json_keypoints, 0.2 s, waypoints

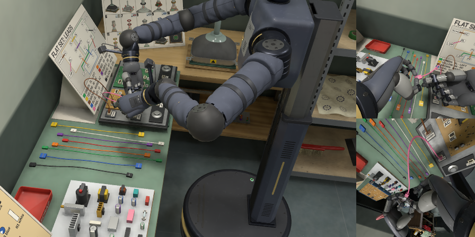R 507 118 978, -24 96 -14, 0 -14 -99, 11, tips 15 28 124, 15 66 125, 7 43 74, -10 40 66, -21 39 59. L 516 150 968, 24 -64 -73, -87 -47 13, 2, tips 19 -34 106, 19 -56 108, 6 -45 63, -10 -43 56, -22 -42 51. Base. Camera 308 1279 1899, 1 -76 -65, -99 -8 7
{"right": {"points": [536.1, 3.0, 994.2, 506.8, 120.4, 993.1, 506.7, 115.9, 962.3], "thumb": [14.8, 28.4, 124.2], "index": [15.0, 65.8, 125.5], "middle": [6.5, 43.2, 73.6], "ring": [-10.3, 40.1, 65.9], "little": [-21.3, 39.1, 59.2]}, "left": {"points": [487.9, 226.3, 1056.3, 506.9, 144.8, 969.7, 525.7, 155.0, 966.9], "thumb": [18.9, -34.0, 106.5], "index": [19.5, -56.4, 107.9], "middle": [6.5, -44.7, 62.7], "ring": [-10.1, -43.4, 55.6], "little": [-21.8, -41.8, 51.1]}, "base": [0.0, 0.0, 0.000]}

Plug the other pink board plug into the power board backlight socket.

{"right": {"points": [546.3, 16.7, 992.2, 517.2, 134.1, 990.9, 517.2, 129.7, 960.1], "thumb": [14.6, 28.2, 124.2], "index": [15.3, 65.2, 125.0], "middle": [6.5, 43.2, 73.3], "ring": [-10.4, 40.1, 65.8], "little": [-21.0, 39.1, 59.3]}, "left": {"points": [488.0, 226.2, 1056.4, 507.6, 145.0, 969.6, 525.1, 154.4, 967.0], "thumb": [19.4, -40.4, 103.1], "index": [20.0, -51.0, 104.9], "middle": [6.5, -44.7, 62.6], "ring": [-10.5, -42.9, 55.7], "little": [-21.1, -40.9, 51.9]}}
